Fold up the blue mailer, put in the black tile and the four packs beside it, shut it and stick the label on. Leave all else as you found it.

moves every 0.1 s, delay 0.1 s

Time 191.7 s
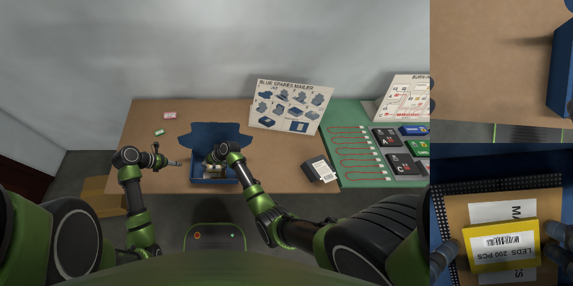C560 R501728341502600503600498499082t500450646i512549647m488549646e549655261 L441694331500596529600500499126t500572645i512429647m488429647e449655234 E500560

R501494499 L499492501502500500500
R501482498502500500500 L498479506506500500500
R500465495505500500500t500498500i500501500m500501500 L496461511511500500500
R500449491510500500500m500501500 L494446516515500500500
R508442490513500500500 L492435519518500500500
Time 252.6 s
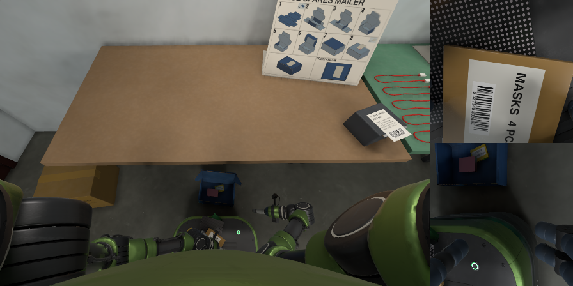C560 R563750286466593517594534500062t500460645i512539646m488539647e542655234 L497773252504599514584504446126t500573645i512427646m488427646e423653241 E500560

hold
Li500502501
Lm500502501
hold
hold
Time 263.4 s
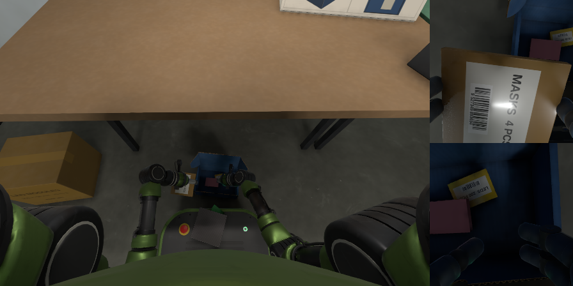C560 R518750326503598517599499487033t500475645i512524647m488524646e557656241 L463709316503597523599500489104t500560646i512439647m488438647e446652218 E500560

R499550510
R499544509
R497534507
R493521505
R488511504
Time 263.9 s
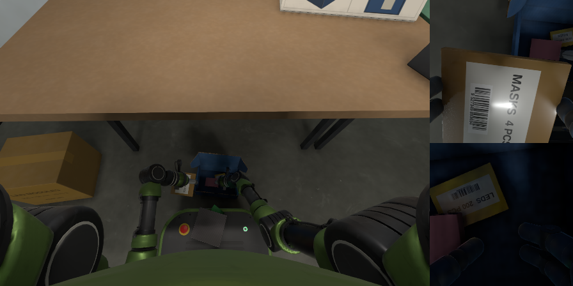C560 R516771330502598517599500487033t500475645i512525647m488524646e551655260 L463709315503597523599500489104t500560646i512439647m488438647e446652218 E500560

R484504503
R482504502
R481505502m500494501
R482503502m500488501
R490494499m500480500
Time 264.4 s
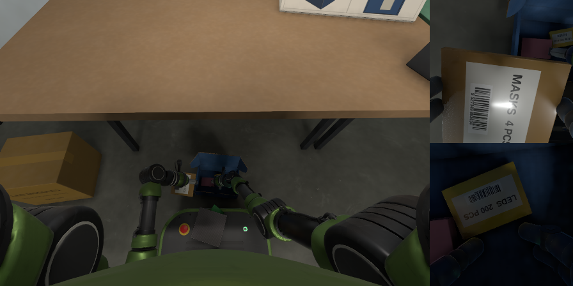C560 R510773332504599517599498486041t500475645i512525647m488540646e546653268 L463709316503597523599500489104t500560646i512439647m488438647e446652219 E500560

R498482496m500488500
R508467491m500491499
R514454490t500501500i500499500m500498499
R519448486t500505499i500496499m500494499 L500499500
R520447485t500509497i500493498m500491498
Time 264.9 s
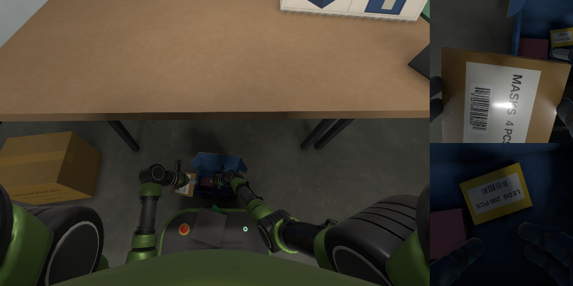C560 R510764330502599517599500487035t500475645i512524647m488529647e551656255 L463709316503597523599500489104t500560646i512439647m488438647e446652218 E500560

R519454486t500498500i500501500m500498500
R514464490
R509479494t500494502m500502501
hold
hold
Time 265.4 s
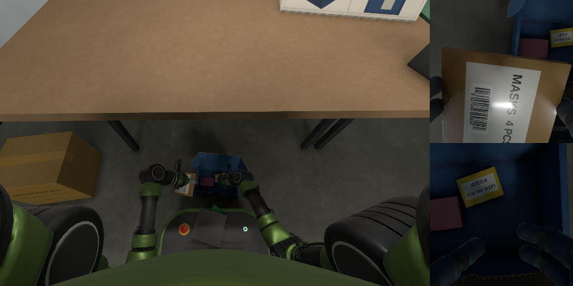C560 R516746325502598517599501487032t500475645i512524646m488524646e558656238 L463709316503597523599500489104t500560646i512439647m488438647e446652219 E500560

hold
R514495499t500497500i500504500m500503500 L508508506499500500500
R529490498502499499500 L518517513498501500500
R548484496503499499500 L532529519498501500500
R560479496504499499500 L542537520498501500500
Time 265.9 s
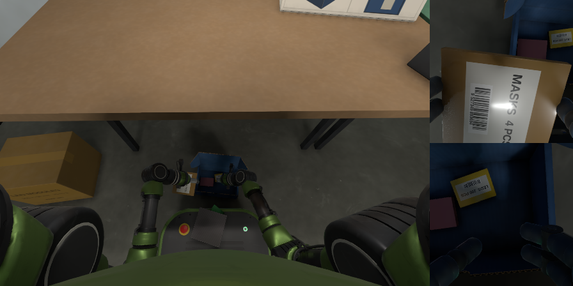C560 R521744324502598518599500487037t500472645i512527646m488526646e558656236 L465711318503597522599500488104t500560646i512439647m488438647e445653221 E500560

R567475497504499500500 L548544517
R569473498504499499500 L551546513500501500500
R568471500504500499500 L552547511502500500500
R566472500504500498500 L551546513
R556475501503500498500 L549544519
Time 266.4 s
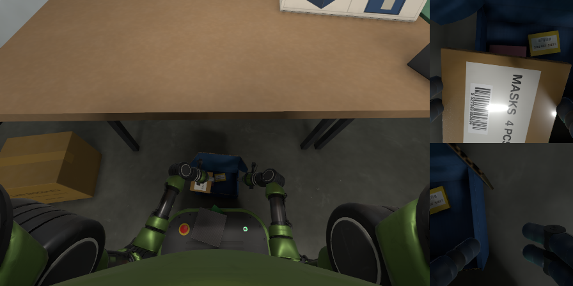C560 R549733323501597524599501489040t500471645i512528646m488528646e552654226 L486730325502598521599501487104t500560646i512439647m488438647e442656236 E500560

R544481501502500498500 L544541523
R526488501 L530542520500500499500
L516546514498500499500
L505549509497500499500
L502548507497500499500
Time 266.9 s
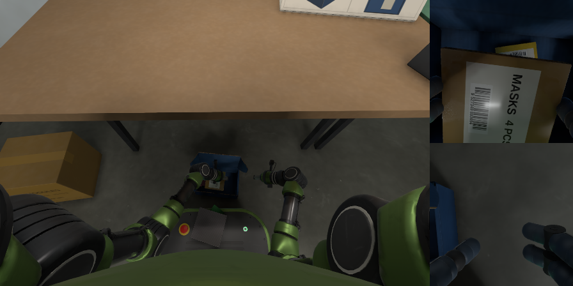C560 R566726323503596527599500489040t500471645i512528646m488528646e548655229 L503750333502598521599501488104t500560646i512439647m488438647e450656255 E500560

R500500500 L500540504498499500500
L500530503
L499522501
L500517500t500491501i500507501m500509502
L500511500t500497501i500502501m500503501
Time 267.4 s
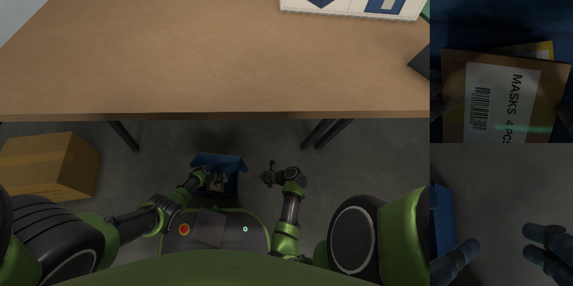C560 R566726323503596527599500489040t500471645i512528646m488528646e548655229 L503767335502598518599500489104t500560646i512439647m488438647e458651272 E500560

L500505500t500501500i500499500m500499500
Lt500502500i500498500m500498500
Lt500503500i500497500m500497500
Lt500504500i500496500m500496500
Lt500509500i500493500m500491500
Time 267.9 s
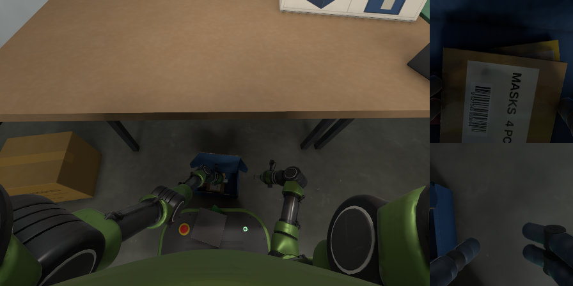C560 R566726323503596527599500489040t500471645i512528646m488528646e548655229 L503770335501598518599501489110t500563646i512436647m488436646e460649277 E500560

hold
Lm500492500
hold
L500497500
L500487499m500501500
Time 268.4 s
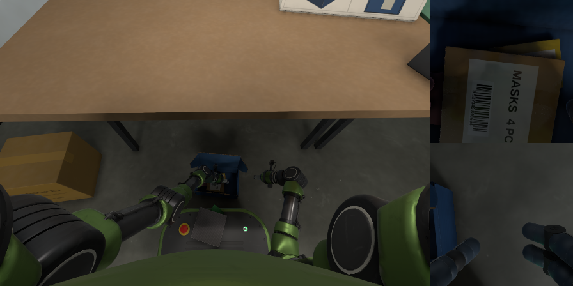C560 R566726323503596527599500489040t500471645i512528646m488528646e548655229 L503770335502598518599500489126t500572645i512429646m488424646e460649277 E500560

L500474498m500503500
L499459494502501499500m500504500
L499449491504501499500t500502500i500498500m500501500
L498441484506500499500t500511496i500489496m500491496
L498436479507500500500
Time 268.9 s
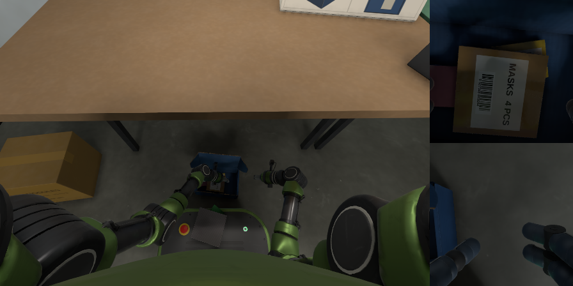C560 R566726323503596527599500489040t500471645i512528646m488528646e548655229 L503758333503598519599499488126t500573645i512428646m488428646e452655261 E500560

L498434471508500499500t500507496m500493496
L498434466508501499500t500503498i500497498
L497435462506501499500
L496435463504501499500
L494436463502502498500
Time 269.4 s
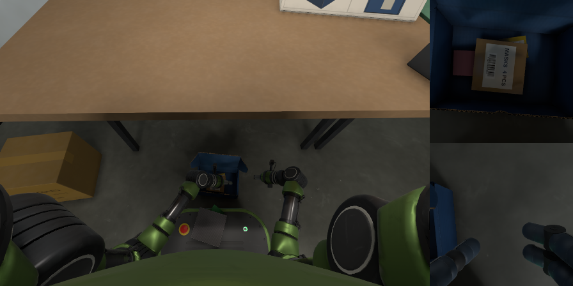C560 R566726323503596527599500489040t500471645i512528646m488528646e549655229 L502730321504595530599500487126t500583641i512419642m488419642e439655235 E500560

L493437464499502498500
L492441459495503500500
L494447453491504501500
L496460443488505503500
L498474435487505504500
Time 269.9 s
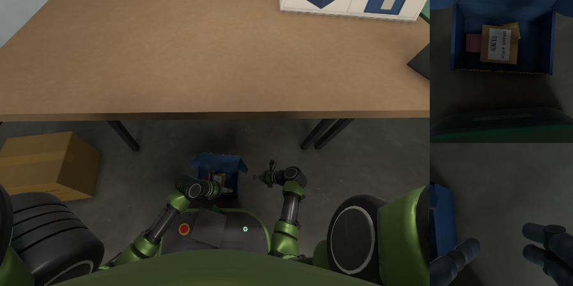C560 R566726324503596527599500489040t500471645i512528646m488528646e549655229 L499703304506596527599498484126t500583641i512418642m488418642e428651221 E500560

L497486430489505504500
L494491429492504503500
L492493438
L491494451497501500500
L494495469
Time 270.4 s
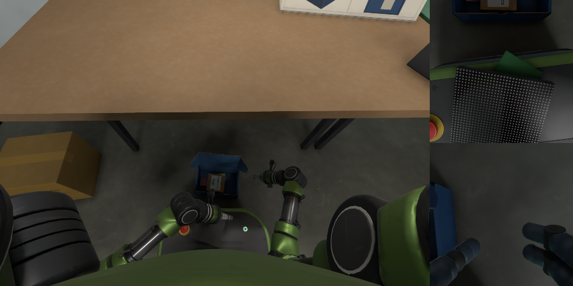C560 R567726324503596527599500489040t500471645i512528646m488528646e549655229 L496695274503599513598500478126t500583641i512418642m488418642e409645219 E500560

hold
L499499495
hold
hold
L500510502499502500500
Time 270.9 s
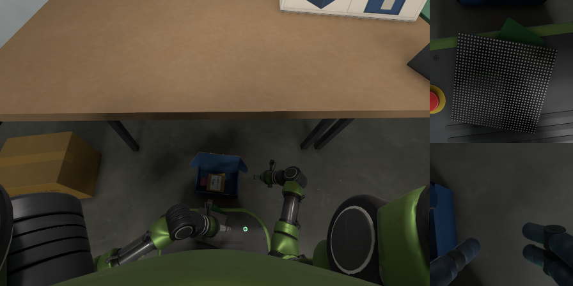C560 R567726324503596527599500489040t500471645i512528646m488528646e549655229 L495694266503599512598500478126t500583641i512418642m488418642e401641220 E500560

L499519504498504500500
L499527506496505500500
L499529507496505500500
L499526505497504500500
L500521503
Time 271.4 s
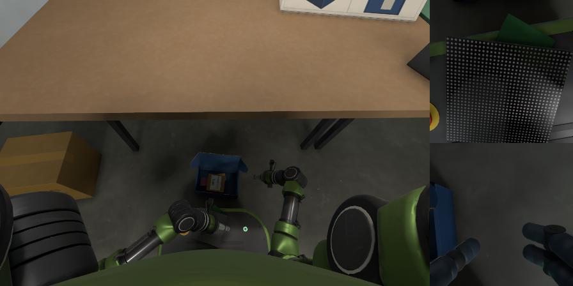C560 R567726324503596527599500489040t500471645i512528646m488528646e549655229 L494703268504600507596499472126t500583641i512418642m488418642e407643217 E500560

L499516501
L500514501
L500509500
hold
hold
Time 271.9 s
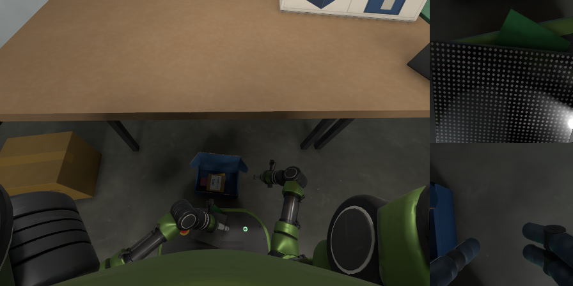C560 R567726324503596527599500489040t500471645i512528646m488528646e549655229 L494710269504600507596499471126t500583641i512418642m488418642e409644216 E500560

Lt500495503i500504503m500503502
Lt500488505i500512505m500511505
Lt500488504i500513504
Lt500501500i500512502m500510503
Lt500506498i500501501m500507501
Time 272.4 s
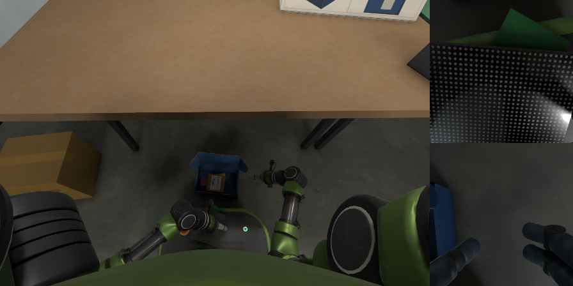C560 R567726324503596527599500489040t500471645i512528646m488528646e549655229 L494710269504600507596498471126t500574645i512428646m488427646e409644216 E500560

Lm500506500
Lt500492503i500504501m500502501
Lt500483506i500512502m500507503
Lt500476507i500517503m500513504
Lt500477506i500518503m500518504
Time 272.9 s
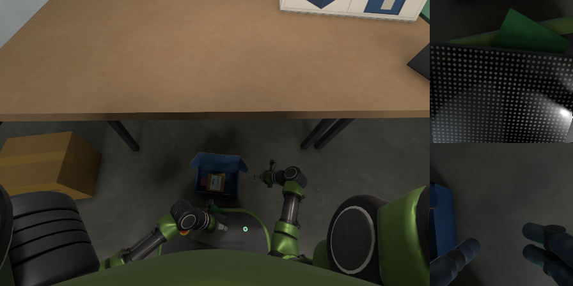C560 R567726324503596527599500489040t500471645i512528646m488528646e549655229 L494710269504600507596498471126t500575645i512432647m488432647e409644216 E500560

hold
Lm500519504
hold
Li500519504
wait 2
L500493500
L500487500
L500481500
L500479500
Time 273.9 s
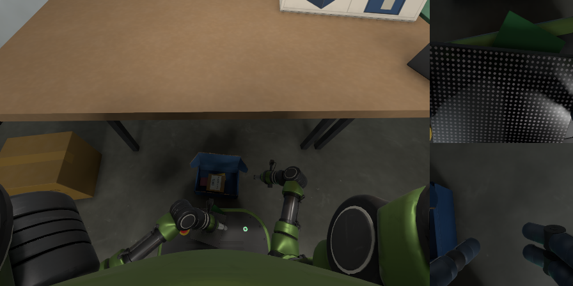C560 R567726324503596527599500489040t500471645i512528646m488528646e549655229 L494707269504600507596498471125t500574645i512432647m488432647e409644216 E500560

L500479500t500480505i500520503
L500481500
L500487500
hold
hold
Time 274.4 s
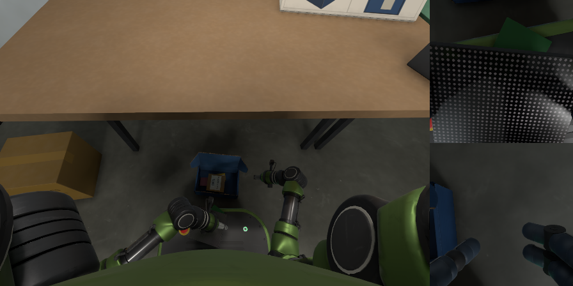C560 R567726324503596527599500489040t500471645i512528646m488528646e549655229 L494700269504600507596498471125t500574645i512433647m488432647e408643216 E500560

hold
L506500512499499498500
L512502526498498496500
L518503542498497494500
L520504551498496493500
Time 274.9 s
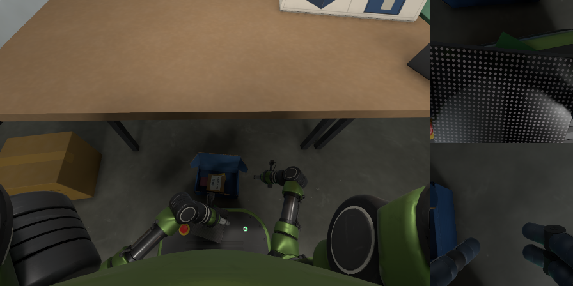C560 R567726324503596527599500489040t500471645i512528646m488528646e549655229 L497700274507600505596495472124t500574645i512433647m488432647e413645216 E500560

L518502557499495493500
L514500560500494493500
L508497561502494493500
L502495561504493494500
L495495560506491496500
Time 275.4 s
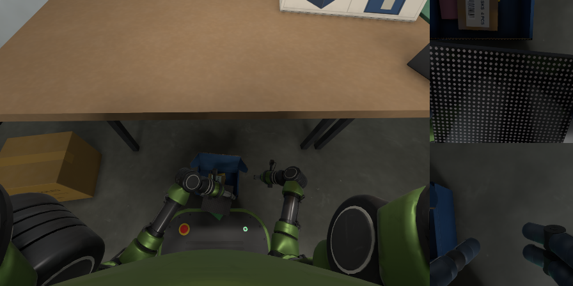C560 R566726323503596527599500489040t500471645i512528646m488528646e549655229 L504700300517598506597484480124t500574645i512433647m488432647e432653225 E500560

L489498558509488498500t500481506i500520504m500517504
L485511548514486503500
L483526535517486507500
L489543521516491509500
L496553513512496509500
